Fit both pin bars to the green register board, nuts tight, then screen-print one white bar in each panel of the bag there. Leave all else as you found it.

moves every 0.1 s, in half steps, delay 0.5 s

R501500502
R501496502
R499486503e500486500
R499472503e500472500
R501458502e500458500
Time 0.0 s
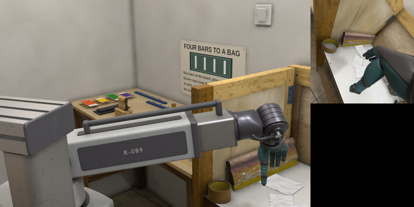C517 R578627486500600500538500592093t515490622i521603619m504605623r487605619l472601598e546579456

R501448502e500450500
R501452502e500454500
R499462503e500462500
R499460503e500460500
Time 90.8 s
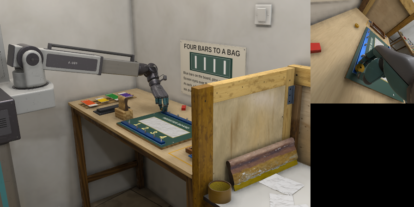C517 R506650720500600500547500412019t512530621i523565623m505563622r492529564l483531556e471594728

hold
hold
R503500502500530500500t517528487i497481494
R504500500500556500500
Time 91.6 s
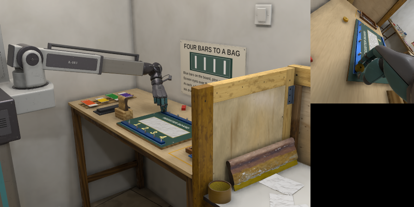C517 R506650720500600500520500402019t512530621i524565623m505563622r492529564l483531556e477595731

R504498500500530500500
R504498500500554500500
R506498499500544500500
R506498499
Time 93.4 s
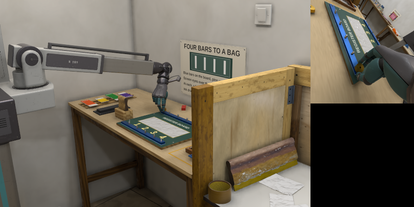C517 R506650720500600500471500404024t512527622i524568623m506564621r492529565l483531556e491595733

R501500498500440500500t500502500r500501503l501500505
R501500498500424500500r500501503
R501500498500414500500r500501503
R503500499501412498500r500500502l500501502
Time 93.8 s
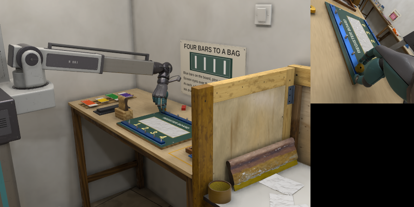C517 R506650720500600500471500404044t515518622i524576623m506577622r492530570l482531562e491595733

R502500501501412498500r499500502
R500500500501410498500
R501500498501412498500l500501502
R501500498501412498500
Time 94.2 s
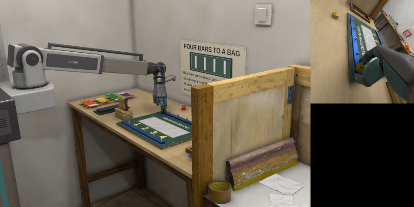C517 R506650720499600500510500401040t515520622i524575623m506575623r492531575l482531568e481595732

R500500500500410500500
R501500498500412500500
R501500498503412499500
R501498498503414499500
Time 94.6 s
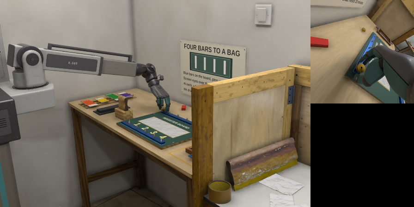C517 R506650720499600500568501427040t515520622i524575623m506575623r491531578l482531569e466594723

R501498498503430499500
R503500499503450499500
R503500499503472499500
hold
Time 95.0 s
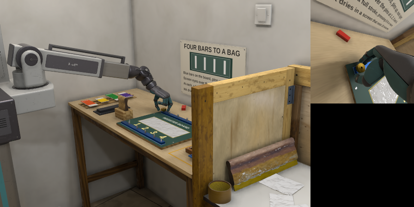C517 R506651720499600499599501483040t515520622i524575623m506575623r491531579l482532570e459594708

hold
R500500500500500500500
Rt500501500i500498500m500497500
R500502500t500505500i500494500m500494500
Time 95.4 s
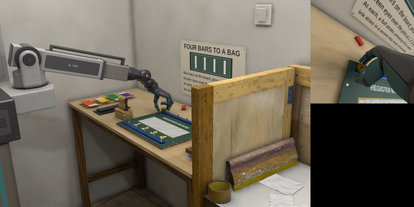C517 R506650720500600499594500534040t515520622i524575623m506575623r491532579l482532570e461593696

R499502502500502500500
Ri500494500m500494500
Rt500504500i500494500m500494500
Ri500494500m500499500
Rt500504500i500494499
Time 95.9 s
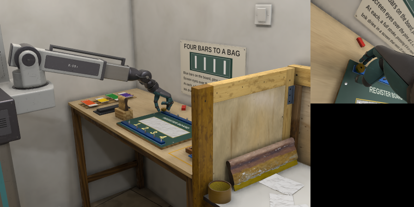C517 R506650720500600500592500538040t515520622i524575623m506574623r491532579l482532570e461593695

Rt500504500i500499500m500500499
Rt499504500
Rt499500500i500498500m500498500
R501500498500506500500t501512496i499490498m500491497r501499497l501500499
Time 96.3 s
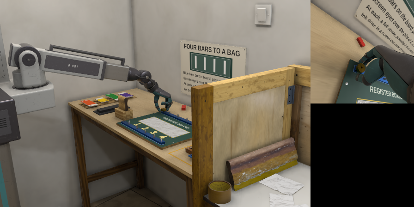C517 R506650720501600500593500537027t515525622i524567623m506568624r491532579l482532570e461593695

R503500499500528500500t503524491i498484496m499485495r501499496l502499497
R502500501500548500500t504532485i497480494m499481492l502499496
R501500498500538500500r500499496l502499496
R501500498500516500500t507529487i496484496r500499496l502499496
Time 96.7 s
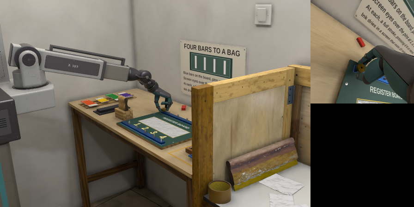C517 R506650720500600500593500537024t515528622i524566623m506568623r491532579l482532570e461593695

Rt509532485i496483495m498480492r500499496l501499496
Rr500499496l501499496
Rt508525489i497487496m499485494
R502498497t502509497i498496499m502496498r500500501l500500501
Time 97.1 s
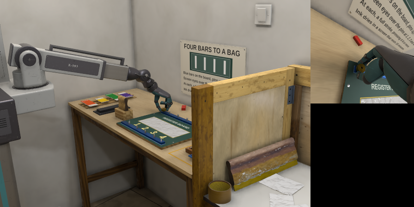C517 R506650720500600500599500516020t512530621i525562623m507567623r492531575l483531567e459594700

Rt500499500i499500500m502502500r500501502
R501498498i499500500
Rt500499500i499500500m501501500l500501502
R501498498i499500500m501501500
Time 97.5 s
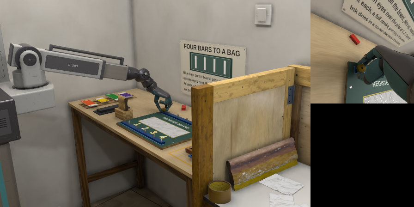C517 R506650720500600500599500513019t512530621i525562623m505566623r492530572l484530562e459594701

Rt500497500i500502500m500503500
Rt501494500i499507500m500507500r500500501l500501502
Rt502491500i499512499m499509499r499500503l499501504
Ri498512498m500506499r499501503l499501504
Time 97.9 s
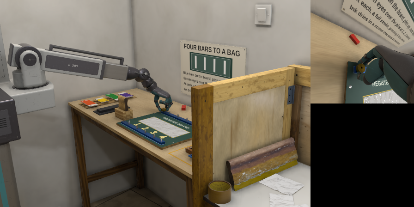C517 R506650720500600500599500513024t512528622i525565623m506569623r492530573l484530563e459593701

Rt502496500i499505499m500502499r499501503l499501504
R502498501500496500500m500499500
R503486499499470502500t501498500i500499501m499500500r500500501l500501502
R506472494499444502500l500501502
R528472478500444500500
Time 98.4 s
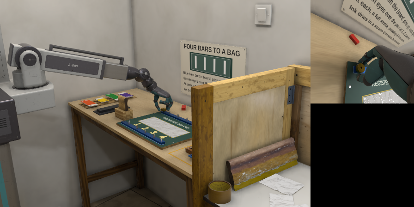C517 R506650720500600500599500513036t513523622i524572623m507575623r492530575l483531566e459593700

R552482460503456499500
R575492441502470501500
R589496431500480500500
R597500426500482500500
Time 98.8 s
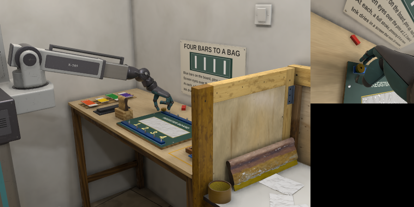C517 R506649720500600500598500521044t514519622i523577622m506577623r491531578l482532569e459592699

R596502424500482500500
R595502425500484500500
R594500427500484500500
R594500427501482498500
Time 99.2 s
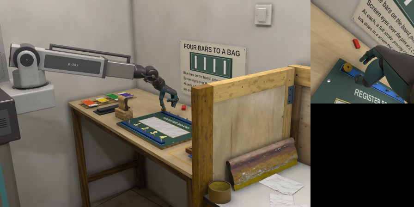C517 R518644710500600500584500554045t515518622i523577623m506578623r491531578l482532570e477589682

R595500425499482497500
R595500425498484499500
R586500432500486500500
R554500456500490500500
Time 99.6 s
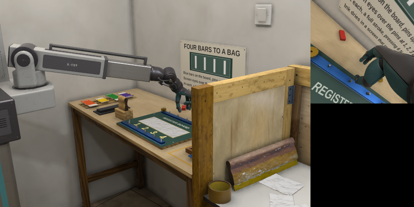C517 R536645696499600500578500563045t515518622i523577623m506578623r491531578l482532570e494589670

R520500484
hold
hold
hold
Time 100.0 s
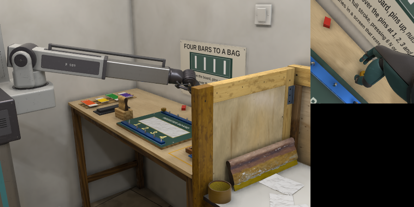C517 R557645681500600500569500573045t515518622i523577623m506578623r491531578l482532570e516590655

hold
R500500504
hold
hold
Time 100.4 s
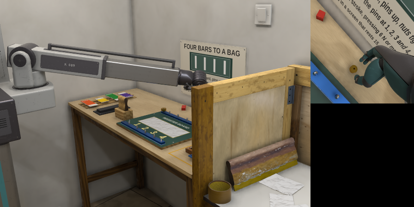C517 R564645675500600500565500576045t515518622i523577623m506578623r491531578l482532570e524590649

hold
R500534507
R500564512
R501562510
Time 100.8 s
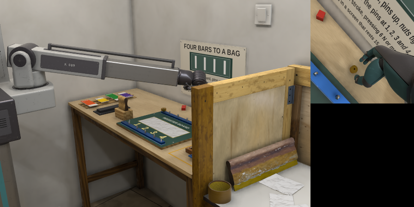C517 R564645675500600500566500576045t515518622i523577623m506578623r491531578l482532570e524590650

R502540504
R500522500
R500506500
Rm501500501
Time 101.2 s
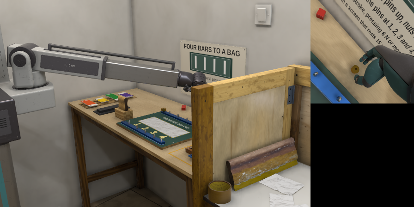C517 R563652676500600500566500576045t515517622i523577623m506578623r491531578l482532570e524596651

hold
Rt501501501i500498500m501499501
R500502500t500504500i500495500m500496500
R500498500m500495500
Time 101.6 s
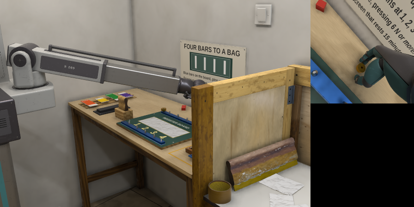C517 R564656677500600500566500575045t515518621i523577623m506578622r491531578l482532570e524601651

Rt500504500i500495500m500494500
Rt500504500i500495500m500495500
Ri500495500m500495500
Rt500504500i500495500m500495500
Rt500504500i500495500m500495500
Rt500504500i500495500m500495500
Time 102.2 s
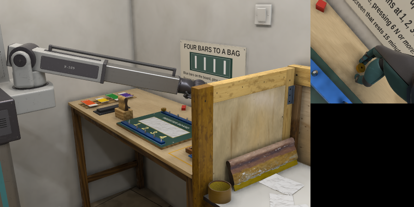C517 R564656677500600500566500575038t515520622i523573623m506574623r491531578l482532570e524600651

Rt500504500i500494499m500495500
Rt500499500i500499500m500495500
Rt500505499i500497500m500498499
Rt501514496i499494499m500495498r500499496l501500498
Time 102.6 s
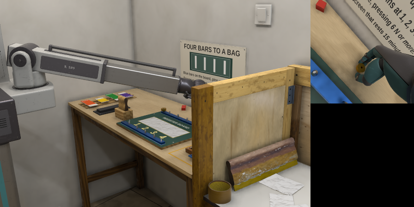C517 R564656677500600500566500575027t515525622i523566623m506567623r491531578l482532570e524600651

Rt502521493i499490497m500493496l502499496
Rt502516495i499492498m500493497r500499496
R499494502t502517495i499490498m499492497r500499496l502499496
R499464502i498490498m499491497r500499496l501499496
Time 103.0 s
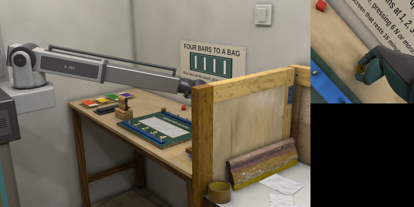C517 R564656677500600500566500575025t515524622i524564623m506564624r491531578l482532570e524600651

R498436499r500499496l501499496
R485434483500490500500r500499496l501499496
R466450464500476500500t503520494i498490498r500499496l501500496
R442474442500458500500t503522492i498489497m500491496r500499496
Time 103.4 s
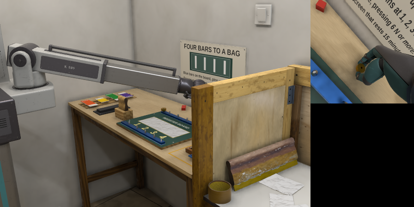C517 R564656677500600500566500575022t515527622i524564623m507564623r491530575l483531566e524600651

R425492424500446500500t503523492i498488497m500490496r500499496
R416500416501442503500r500500496l500501498
R415502415501440503500r500500496
R413502414499438502500
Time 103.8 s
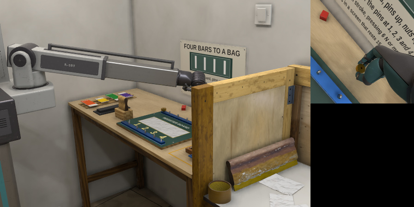C517 R561644674500600500562500579022t515526622i524563623m506563623r492529571l484530561e523591650

R415502415499438502500
R416502413501440503500r500500497
R416502413500440504500
R415500415498440503500
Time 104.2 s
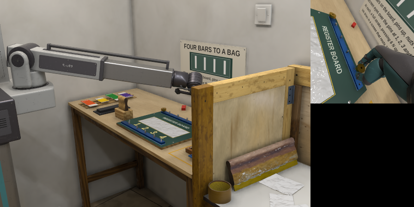C517 R545642658501600500528500596021t515527622i524563623m506563623r492528567l484531557e517588634

R415500415499440502500
R413502414499438502500
R418506417498436503500
R439516440498432503500
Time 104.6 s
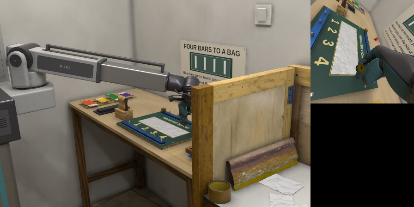C517 R525643637501600501478500598021t515527622i524563623m506563623r492528565l483531556e510588615

R463526462498432503500
R484520485498454503500
R496508495
Rt502519494i499489498m500492497
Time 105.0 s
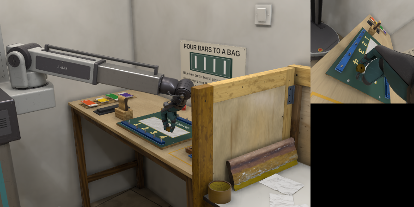C517 R507643619501600501438500578021t515527622i524563623m506563623r492528565l483531556e503588605

Rt502516495i499491498m500493497
R501502503
R501504506
R501506506
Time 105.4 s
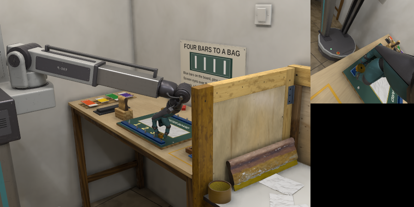C517 R502646614500600501416500554021t515527622i524563623m506563623r492528565l483531556e503591607

R501510503
R501512503
hold
hold
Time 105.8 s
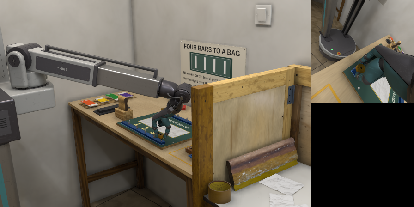C517 R502647614500600500416500554022t515526622i524563623m507563623r492528565l483531556e504592607

hold
R501506503
R501510503500504500500
R502508501500518500500
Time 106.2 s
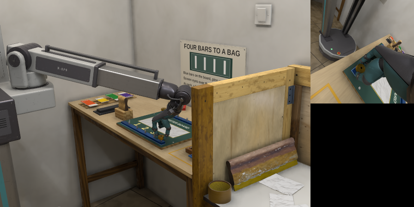C517 R502649615500600500416500554022t515526622i524563623m507563623r492528565l483531556e504593608

R502502501500534500500t503518495i498491498r500501498
R502502501500554500500t503520494i498490498m499491497
R502502501500572500500t504522492i498489497m499490496
R503502499500580500500t504523492i498488497
R503502499501582498500
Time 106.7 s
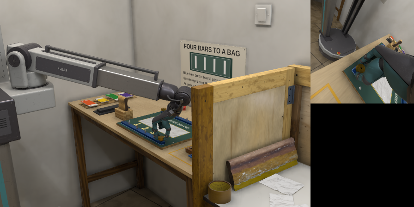C517 R502650615500600500416500555022t515526622i524563623m507563623r492528565l483531556e504594608

R503502499499582497500
R501502498498582499500
R501502498500582500500
R501502498500582500500
